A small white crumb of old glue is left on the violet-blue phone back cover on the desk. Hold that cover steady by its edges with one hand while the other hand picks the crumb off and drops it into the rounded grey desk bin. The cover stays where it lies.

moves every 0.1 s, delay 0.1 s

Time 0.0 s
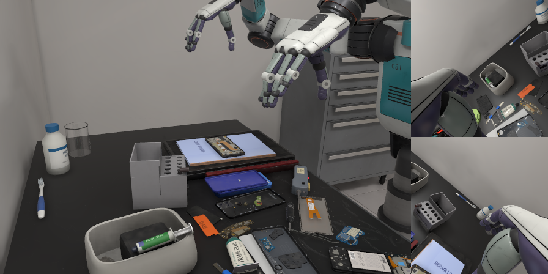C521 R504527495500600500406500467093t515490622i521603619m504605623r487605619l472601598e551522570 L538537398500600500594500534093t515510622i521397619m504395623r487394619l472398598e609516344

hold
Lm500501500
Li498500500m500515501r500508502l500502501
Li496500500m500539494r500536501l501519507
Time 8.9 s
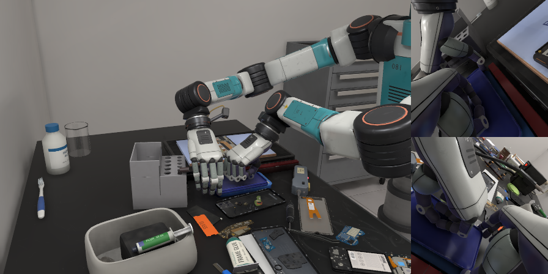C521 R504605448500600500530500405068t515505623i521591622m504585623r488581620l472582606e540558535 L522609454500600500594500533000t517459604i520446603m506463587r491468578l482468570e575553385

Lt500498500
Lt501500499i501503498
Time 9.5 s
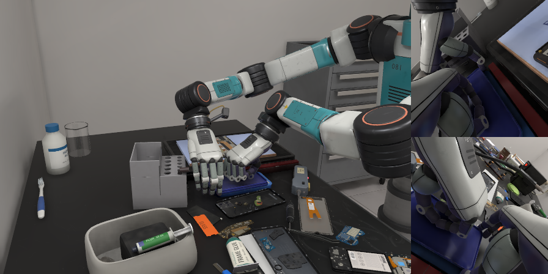C521 R504605448500600500530500405068t515505623i521591622m504585623r488581620l472582606e540558535 L522609454500600500594500533000t518459603i520447602m507465584r492469575l482468568e575553385

Lm500502496r500501496l501501496
Lm500501496r500501496l501500496
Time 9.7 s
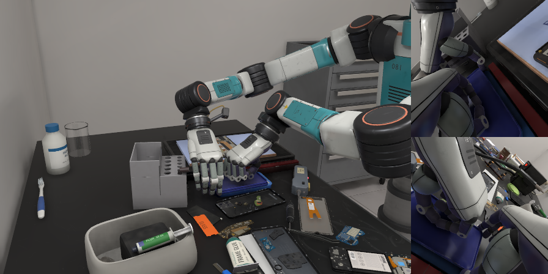C521 R504605448500600500530500405068t515505623i521591622m504585623r488581620l472582606e540558535 L522609454500600500594500533000t518459603i520447602m507466581r492470573l483469565e575553385

Lm500501496r500501496l501500497
Lm500501496r500501496
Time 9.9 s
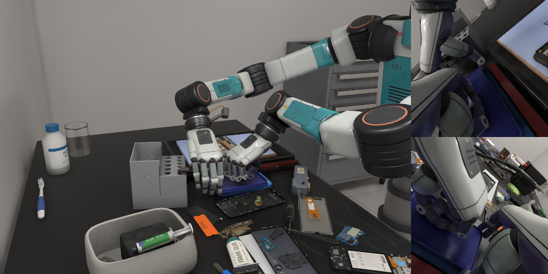C521 R504605448500600500530500405068t515505623i521591622m504585623r488581620l472582606e540558535 L522609454500600500594500533000t518459603i520447602m507467579r492470571l483470563e575553385

L500498499m500501496r500501496l501499498
L500496499
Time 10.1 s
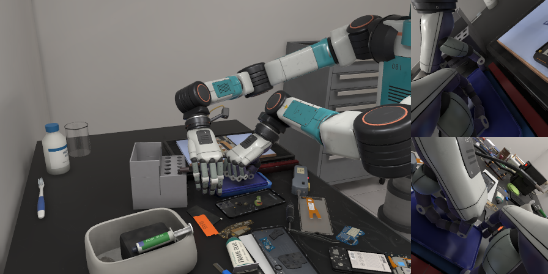C521 R504605448500600500530500405068t515505623i521591622m504585623r488581620l472582606e540558535 L522609454500600500594500533000t518459603i520447602m507468576r492471569l483470561e575553385

L501492500
L502489501i500503498m500499498r500500497
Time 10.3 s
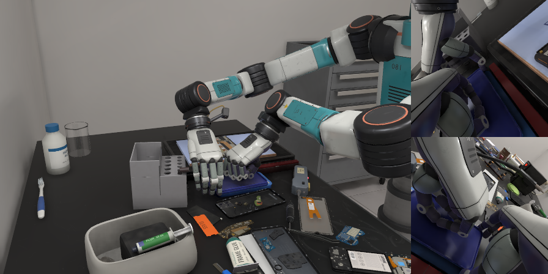C521 R504605448500600500530500405068t516505623i521591622m504585623r488581620l472582606e540558535 L522608454501600500594499533000t518459603i520448602m507468574r492471567l483469559e575552385

L503488501
L504489501
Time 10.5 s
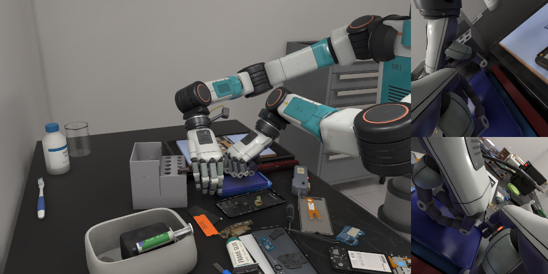C521 R504605448500600500530500405068t516505623i521591622m504585623r488581620l472582606e540558535 L523605454500600500594500533000t518459603i520448602m507468573r492471567l483469559e575551384

L503493501r499499498
hold
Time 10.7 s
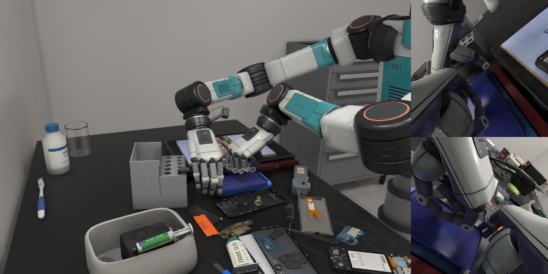C521 R504605448500600500530500405068t516505623i521591622m504585623r488581620l472582606e540558535 L523604454500600500594500533000t518459603i520448602m507467572r492471566l483469559e575551384

Ll500500501
Rt500512499
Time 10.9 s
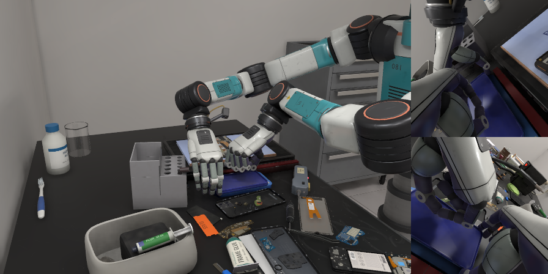C521 R504605448500600500530500405068t516505623i521591622m504585623r488581620l472582606e540558535 L524603455500600500594500533000t518459603i520448602m507467572r492471566l483469558e575550384

L501499499
L506495492e503495490
L511489482e507491481
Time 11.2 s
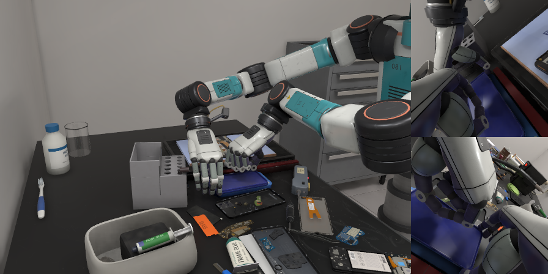C521 R504605448500600500530500405068t516505623i521591622m504585623r488581620l472582606e540558535 L524603454500600500594500533000t518459603i520448602m507467572r492471566l483469559e575550384

L513484471e513489471
L511481462e518487465
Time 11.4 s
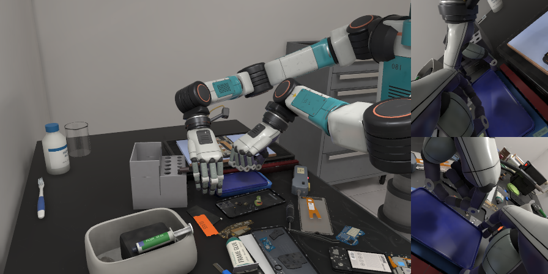C521 R504605448500600500530500405068t516505623i521591622m504585623r488581620l472582606e540558535 L527600449500600500594500533000t518459603i520448602m507467572r492471566l483469559e576548380

L503481458500500501500e520485465
L494482458
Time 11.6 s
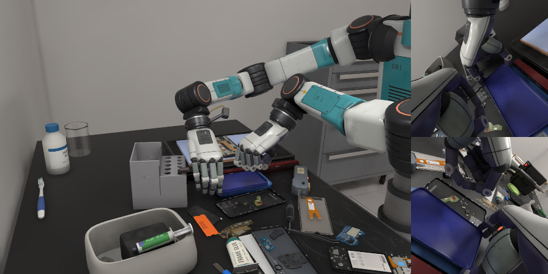C521 R504605448500600500530500405068t516505623i521591622m504585623r488581620l472582606e540558535 L529595440500600500594500533000t518459603i520448602m507467572r492471566l483469559e580546372

L486484459499500502500
L479486460499499503500
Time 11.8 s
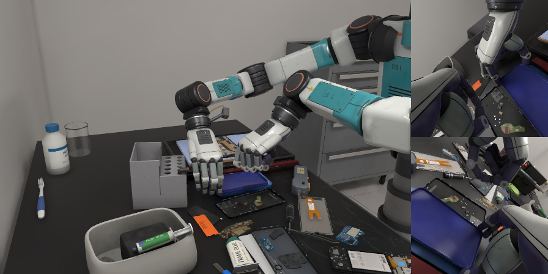C521 R503605448500600500530500405068t516505623i521591622m504585623r488581620l472582606e540558535 L525591428498600500594502533000t518459603i520448602m507467572r492471566l483469559e587541362

L474490462499499502500
L470491465499500502500e508490490
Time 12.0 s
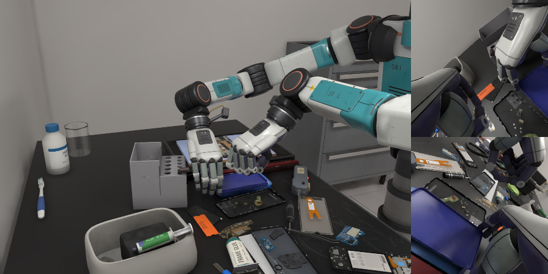C521 R504605448500600500530500405068t516505623i521591622m504585623r488581620l472582606e540558535 L521589422497600499594503534000t518459603i520448602m507467572r492471566l483469559e589540360

L467493467499500503500e505489493
R500500499 L465496468499500503500
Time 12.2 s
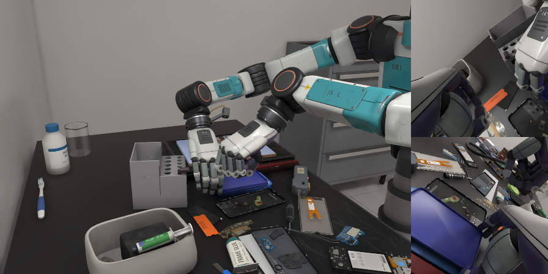C521 R504605448500600500530500405068t516505623i521591622m504585623r488581620l472582606e540558536 L514587414495600499594505533000t518459603i520448602m507467572r492471566l483469559e591538358

L464497469499500503500
L463498471499500503500
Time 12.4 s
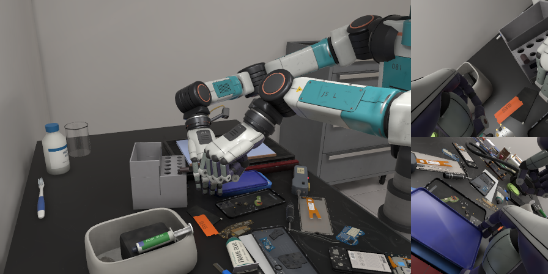C521 R504605448500600500530500405068t515505623i521591622m504585623r488581620l472582606e540558535 L504587405493600498594507533000t518459603i520448602m507467572r492471566l483469559e591536357

L462499473499499503500
L461500475499499503500e489498510
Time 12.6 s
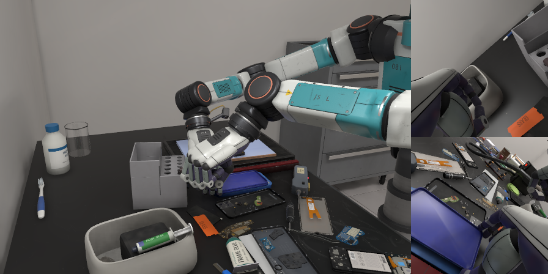C521 R504605448500600500530501405068t515505623i521591622m504585623r488581620l472582606e540558535 L497586400492600497594509533000t518459603i520448602m507467572r492471566l483469559e590536358

R500500501 L460502476499500503500e487498513
L460503477499500503500e485501517
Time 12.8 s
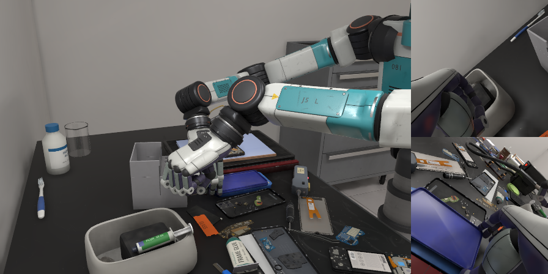C521 R504605448500600500530500405068t515505623i521591622m504585623r488581620l472582606e540558535 L488586394490599496594511534000t518459603i520448602m507467572r492471566l483469559e588536360

L460505477499500503500e483503520
L460507478499500503500e481504524
